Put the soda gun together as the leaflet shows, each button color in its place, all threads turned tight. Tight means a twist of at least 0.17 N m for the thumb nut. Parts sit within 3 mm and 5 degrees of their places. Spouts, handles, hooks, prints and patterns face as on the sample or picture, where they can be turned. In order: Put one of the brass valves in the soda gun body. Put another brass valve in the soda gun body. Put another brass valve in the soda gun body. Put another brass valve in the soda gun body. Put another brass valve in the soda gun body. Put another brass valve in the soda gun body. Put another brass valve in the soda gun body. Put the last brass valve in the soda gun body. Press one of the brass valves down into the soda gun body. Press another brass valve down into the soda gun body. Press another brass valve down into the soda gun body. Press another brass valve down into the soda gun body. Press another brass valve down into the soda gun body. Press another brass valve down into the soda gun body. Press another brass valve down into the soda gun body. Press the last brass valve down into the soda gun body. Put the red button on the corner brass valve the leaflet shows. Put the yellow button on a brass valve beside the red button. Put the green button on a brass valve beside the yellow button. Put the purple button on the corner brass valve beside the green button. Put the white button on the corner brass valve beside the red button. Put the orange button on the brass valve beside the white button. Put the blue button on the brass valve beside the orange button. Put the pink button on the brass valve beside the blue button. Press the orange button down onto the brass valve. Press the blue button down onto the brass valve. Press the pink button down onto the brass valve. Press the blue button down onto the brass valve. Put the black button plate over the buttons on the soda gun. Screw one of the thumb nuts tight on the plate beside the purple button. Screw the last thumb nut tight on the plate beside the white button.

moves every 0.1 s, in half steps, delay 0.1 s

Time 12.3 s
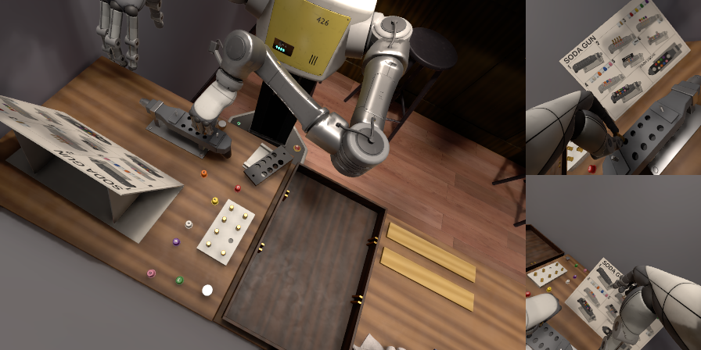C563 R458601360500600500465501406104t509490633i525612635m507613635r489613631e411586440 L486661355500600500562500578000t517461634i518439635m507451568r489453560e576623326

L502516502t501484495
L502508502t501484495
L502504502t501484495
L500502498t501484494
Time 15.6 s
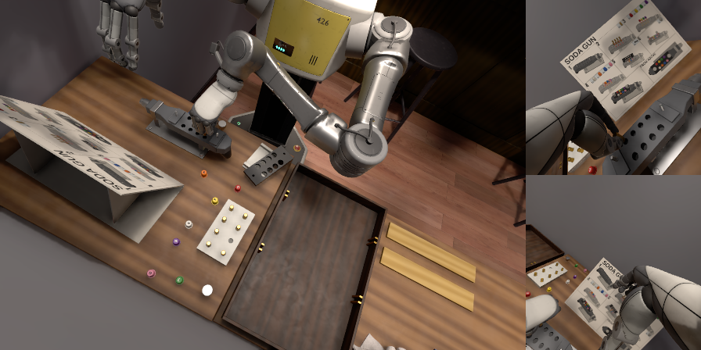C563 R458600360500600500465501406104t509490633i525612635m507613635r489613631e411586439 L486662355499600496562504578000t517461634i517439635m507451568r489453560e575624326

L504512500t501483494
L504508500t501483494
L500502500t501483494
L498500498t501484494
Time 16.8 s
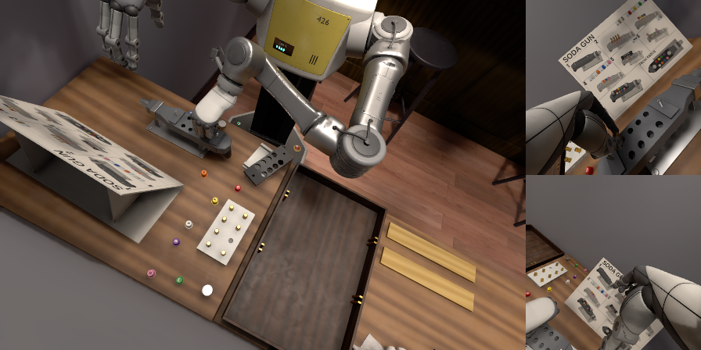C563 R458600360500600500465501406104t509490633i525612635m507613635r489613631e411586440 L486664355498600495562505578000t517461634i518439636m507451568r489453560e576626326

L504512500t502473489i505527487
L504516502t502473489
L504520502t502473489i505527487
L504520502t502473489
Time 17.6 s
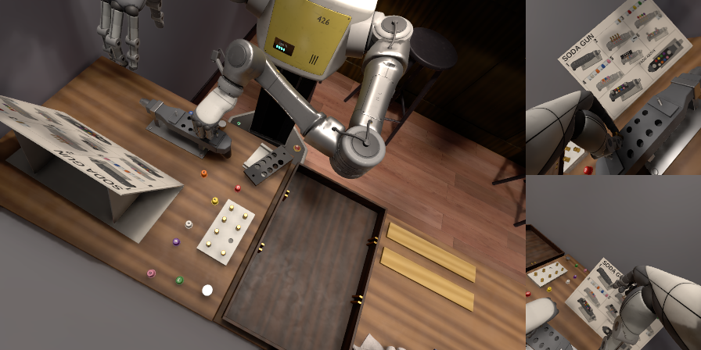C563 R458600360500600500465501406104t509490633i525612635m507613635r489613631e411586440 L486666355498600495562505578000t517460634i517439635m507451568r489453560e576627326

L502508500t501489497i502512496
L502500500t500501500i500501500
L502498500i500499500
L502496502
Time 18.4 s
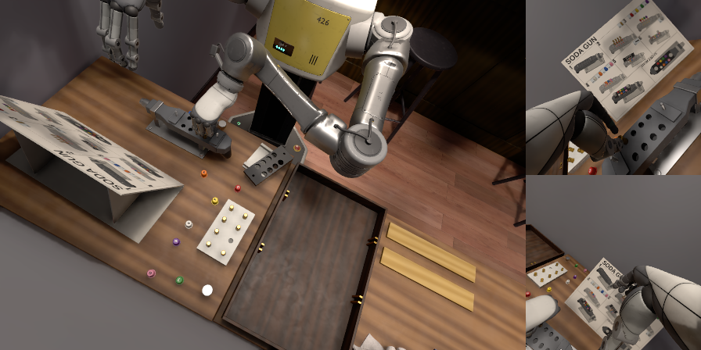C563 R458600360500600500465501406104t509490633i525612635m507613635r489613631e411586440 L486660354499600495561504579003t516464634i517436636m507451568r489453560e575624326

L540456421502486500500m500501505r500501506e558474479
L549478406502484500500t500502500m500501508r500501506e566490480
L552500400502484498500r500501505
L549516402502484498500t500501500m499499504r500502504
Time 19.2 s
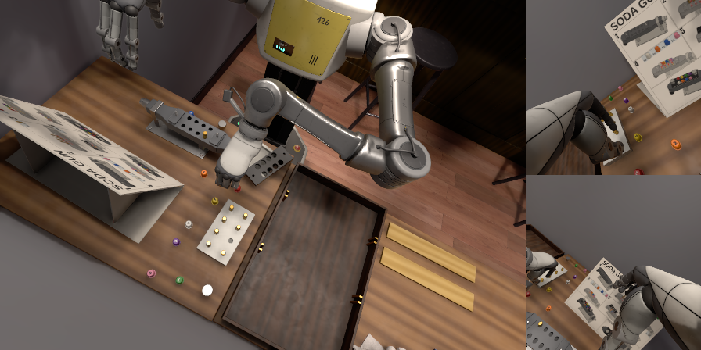C563 R458600360500600500465501406104t509490633i525612635m507613635r489613631e411586440 L505663315500600500541500591011t515469634i516430636m507453579r489457571e602625320

L529566448500488500500e526536502
L514556475e514530503
L505536494498496502500e504520502
L502514500e500512502
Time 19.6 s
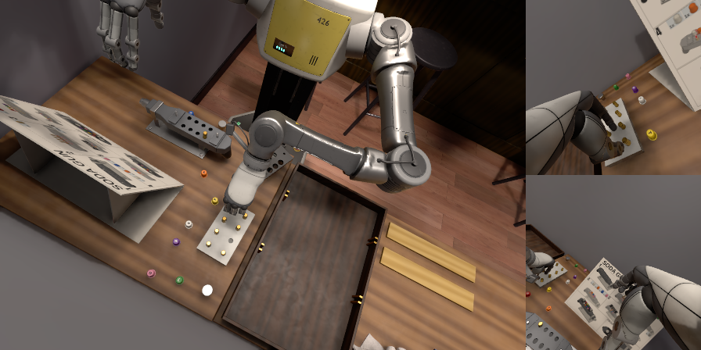C563 R458601360500600500465501406104t509490633i525612635m507613635r489613631e411586440 L508675307500600500535500594011t515469634i516430636m507453580r489457571e607631321

L504502502500500500500
hold
hold
L502512500
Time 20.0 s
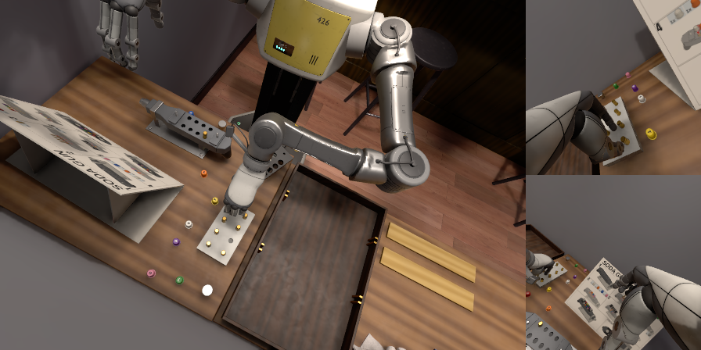C563 R458601360500600500465501406104t509490633i525612635m507613635r489613631e411586440 L509675307500600500535500594011t515469634i516430636m507453580r489457571e607632321

L500532500
L500536502
L502526502
L504516500
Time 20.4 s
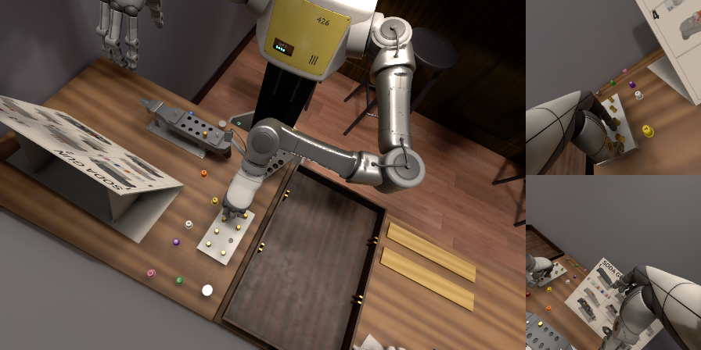C563 R458601360500600501465501406104t509490633i525612635m507613635r489613631e411586440 L508681307500600500535500594011t515469634i516430636m507453580r489457571e607635322

hold
hold
Lt500499500i500502500
Lt501496500i501505500
Lt501495500i501506500
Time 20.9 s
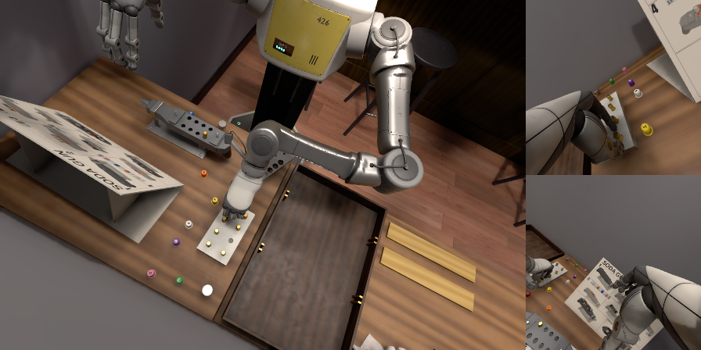C563 R458601360500600500465501406104t509490633i525612635m507613635r489613631e411586440 L508683307500600500535500594010t515468634i517431636m507453580r489457571e607637322

Lt501495500i501506500
Lt501496500i500506500
L502498502t501496500i500506500
Lt501498500i500501499
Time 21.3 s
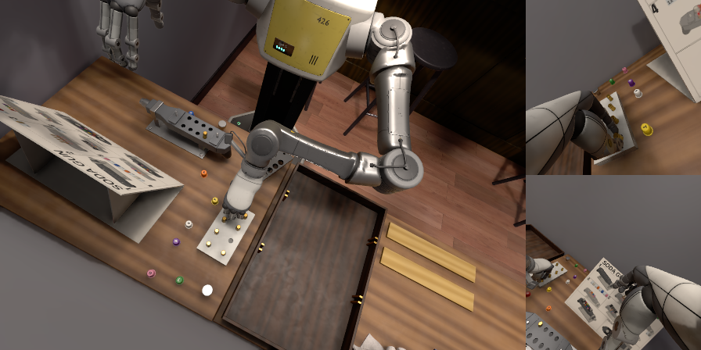C563 R458601360500600500465501406104t509490633i525612635m507613635r489613631e411586440 L508683307500600500535500594002t516463634i517437636m507453580r489457571e607637322

Lt500495498i501507497m500500499r500500499
Lt501488496i502513495m500500497r500500497
Lt502483493i503518493m500500496
Lt501483494r500500497
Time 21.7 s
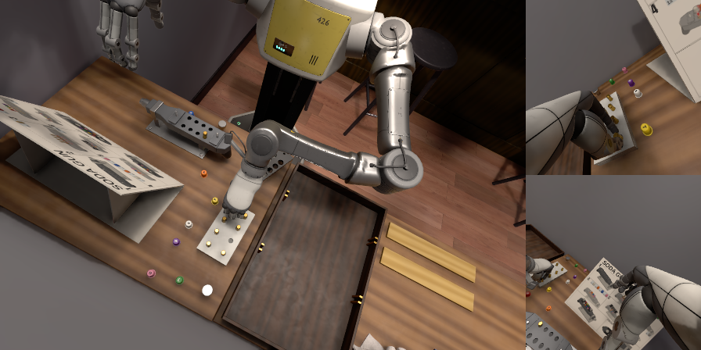C563 R458601360500600501465501406104t509490633i525612635m507613635r489613631e411586440 L508683307500600500535500594000t517462634i517439635m507453578r489457569e607637322

L502484502t501484495m500500497r500500497
L502462502t501484495m500500497r500500497
L497438512500506500500t501484495m500500497r500500497e493460493
L490420525500510500500t501484494m500500497r500499497e487450493
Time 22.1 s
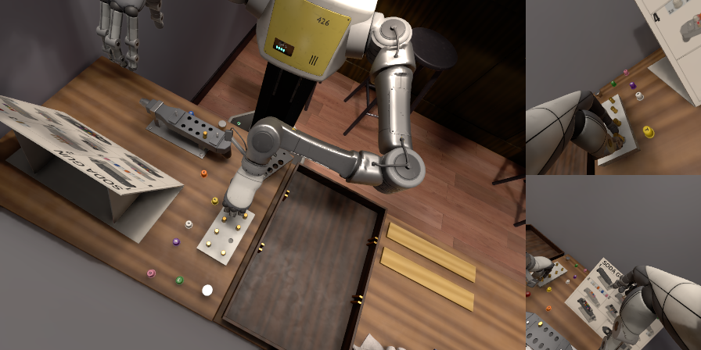C563 R458601360500600501465501406104t509490633i525612635m507613635r489613631e411586440 L508678307500600500536500593000t517462634i517439635m507453575r489457566e607635322

L478418546500512500500t501484494m500500497r500499497e472454495
L468430565500514500500t501484494m500500497r500499497e462462498
L460444579500514500500t501484495m500500497r500499498
L458456584500514500500t501484495m500500497r500499498
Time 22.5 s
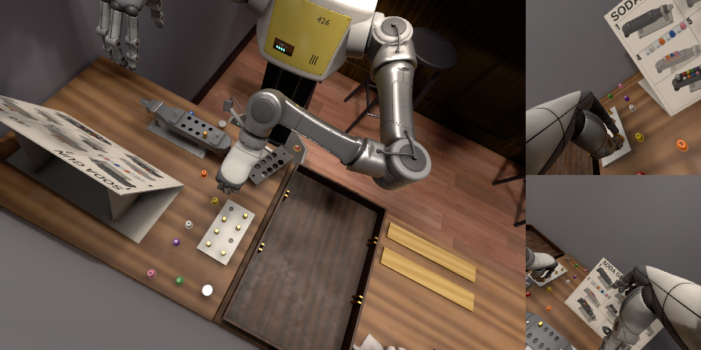C563 R458601360500600501465501406104t509490633i525612635m507613635r489613631e411586440 L501661320500600500545500589000t517462634i517439635m507452571r489455562e599624321

L454462588500514500500t501484495m500499497r500498499
L454466588502514500500t501484494
L455474590502514500500t501484494
L453478590500514500500t501484494e428482519
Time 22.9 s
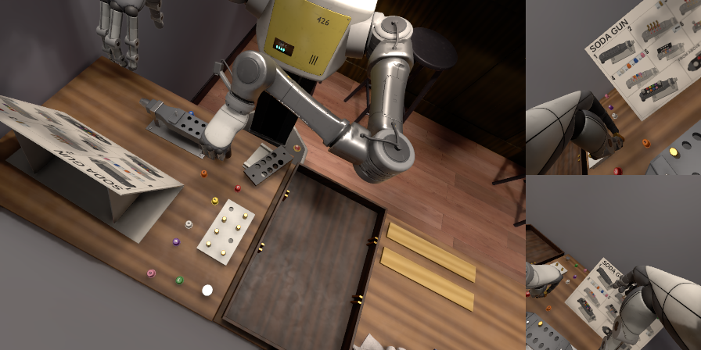C563 R457601360500600501465501406104t509490633i525612635m507613635r489613631e411586440 L492655337500600500553500585000t517462634i517439635m507451568r489453560e588621322

L453488590500514500500t501484495e432486522
L456500588500514500500t501484495e429494525
L468516567502510500500t501484495
L484530537t501484494
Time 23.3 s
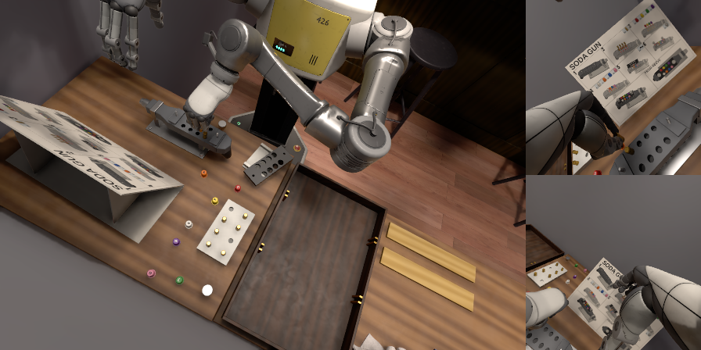C563 R457601360500600500465501406104t509490633i525612635m507613635r489613631e411586440 L482654355501600500561500579000t517462634i517439635m507451568r489453560e573618327

L497526512t501484494
L502512502500500502500t501484494
Lt501484495
Lt501484495
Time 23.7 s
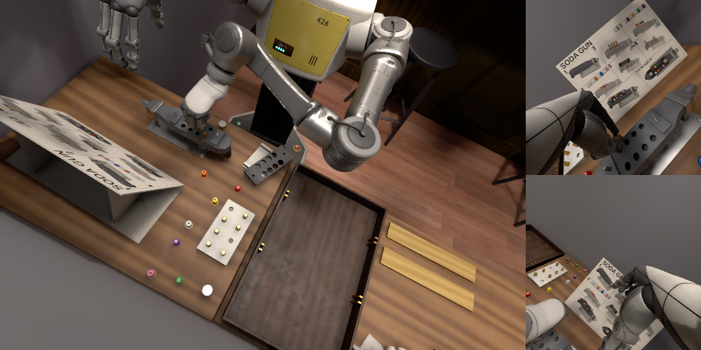C563 R458601360500600501465501406104t509490633i525612635m507613635r489613631e411586439 L480658358500600500562500578000t517462634i517439635m507451568r489453560e570621328

Lt500484495
L504508500498500502500t501484494
L504522500493500505500t500484494
L504526500t500484494
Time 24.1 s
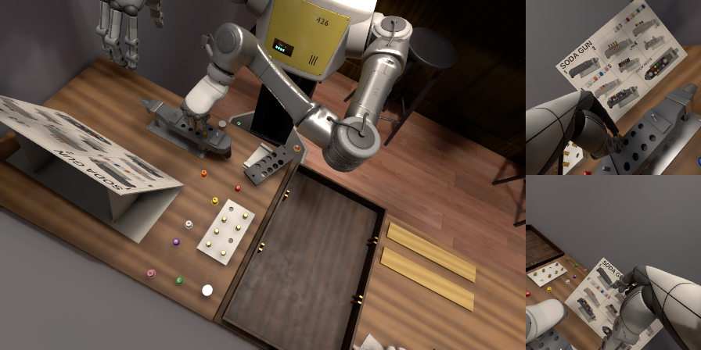C563 R457601360500600500465501406104t509490633i525612635m507613635r489613631e411586439 L480660358499600499562501578000t517462634i517439635m507451568r489453560e570622328

L504522502t500484495
L504514502t500484495
L504508502t500484495
L500502498t500484494
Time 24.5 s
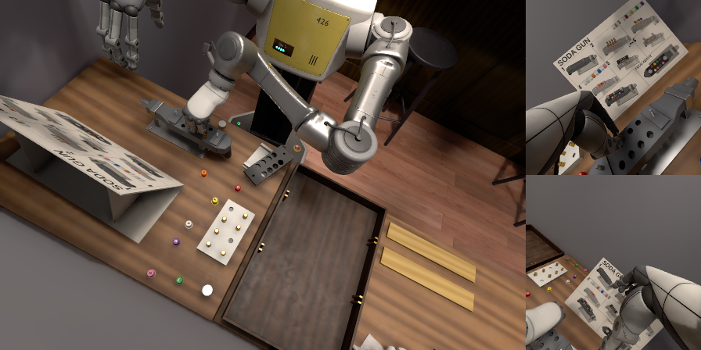C563 R458601360500600500465501406104t509490633i525612635m507613635r489613631e411586439 L480664358498600497562503578000t517462634i517439635m507451568r489453560e571625328

L498500496t500484494
L500502498t500484494i503516494
L504504500t500483494
Lt500484494
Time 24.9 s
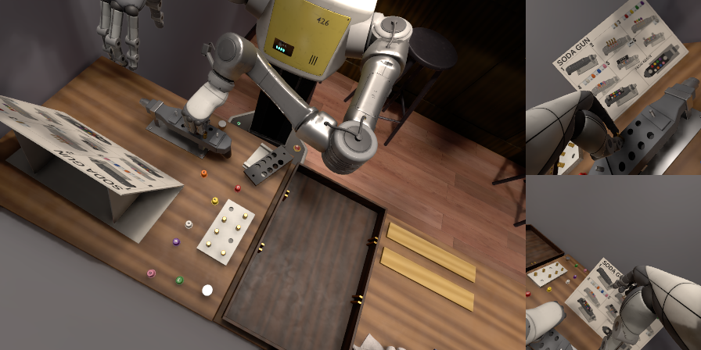C563 R458600360500600500465501406104t509490633i525612635m507613635r489613631e411586439 L480664357498600497562504578000t517462634i518439635m507451568r489453560e571625328

Lt500484495
Lt500484495
Lt500484495
Lt500483494i502517493
L504508502t501475490i504525489
L504512502t502473489i505526488
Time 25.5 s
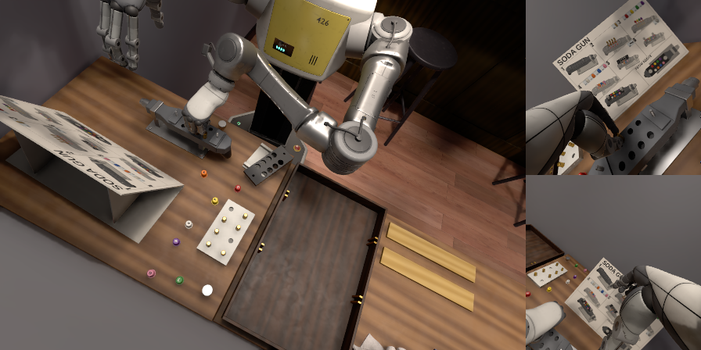C563 R458601360500600500465501406104t509490633i525612635m507613635r489613631e411586439 L480664357498600497562504578000t517461634i517439635m507451568r489453560e571626328

L504516502t502473489
L504522500500500500500t501474489i505527487
L504520500t501474489
Lt502474489
